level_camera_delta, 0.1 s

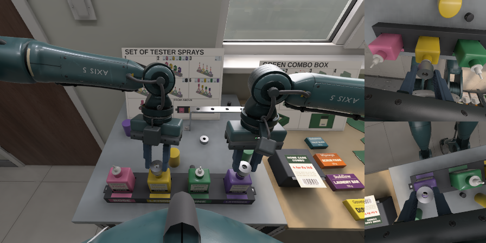R 155 357 206, 0 98 -22, -100 1 0, 33. L -64 356 210, -7 91 -40, 98 0 -18, 33. Base. Head 0 45. Camera 507, 0 70 71, 100 0 0

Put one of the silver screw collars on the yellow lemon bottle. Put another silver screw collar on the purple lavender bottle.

R500510500500500500467 L500511500500500500467 B500500500
